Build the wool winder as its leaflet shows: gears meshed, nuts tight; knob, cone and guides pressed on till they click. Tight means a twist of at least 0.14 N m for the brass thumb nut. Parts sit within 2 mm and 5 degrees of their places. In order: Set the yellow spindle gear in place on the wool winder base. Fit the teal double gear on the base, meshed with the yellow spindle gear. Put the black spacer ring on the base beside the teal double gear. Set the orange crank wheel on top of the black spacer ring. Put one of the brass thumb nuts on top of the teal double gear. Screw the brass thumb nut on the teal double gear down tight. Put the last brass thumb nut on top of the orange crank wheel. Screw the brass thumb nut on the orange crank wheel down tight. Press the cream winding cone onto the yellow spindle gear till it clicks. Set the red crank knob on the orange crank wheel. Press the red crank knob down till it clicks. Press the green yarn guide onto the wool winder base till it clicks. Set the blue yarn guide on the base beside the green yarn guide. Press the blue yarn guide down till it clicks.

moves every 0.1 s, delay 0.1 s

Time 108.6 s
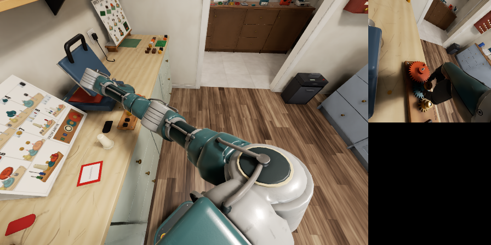C553 R427626384501600499557501582014t516527624i515568626m507545563r490543556l478542551e487591322

R500499498500453500500t500499500i500501500m500499505r500498504l500499504
R501499499500450501500t500499500m500499506l500499503
R501499499500450501500m500500506r500498507l501498506
R500498500500450501500m500500503r500500504l501499503
R500498500500450501500t500499501m500500502r500500504l500500503
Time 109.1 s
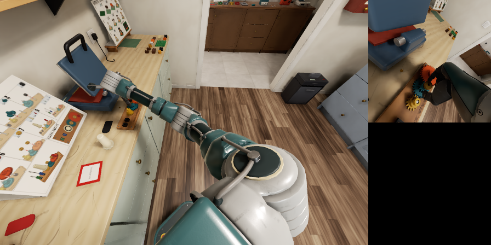C553 R427626383502600499473501596016t515525624i515570626m507544569r490541562l478540556e509598329

R500499500499449501500m500500502l500500502
R500499499499449501500m500500502r500500502
R500498500499450502500m500500502
R500498500499450502500m500500502r500499501l501500501
R499498501499450502500m500500502
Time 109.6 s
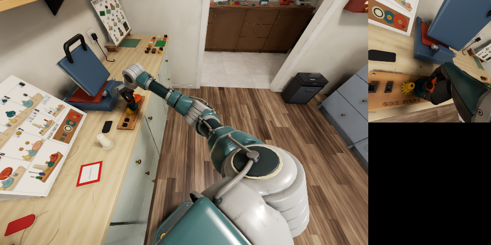C553 R427626383502600499407502536017t515524625i515570626m507544572r490541565l478540558e516593334

R499498500500453502500t500504500i500496500m500500502r500499501
R499498499500467501500t500507500i500494500
R500499498500484501500i500494500
R500499498500497500500t499503499i500497499
R501499498500507500500t500510497i501491497m500500499r500500499l500500499
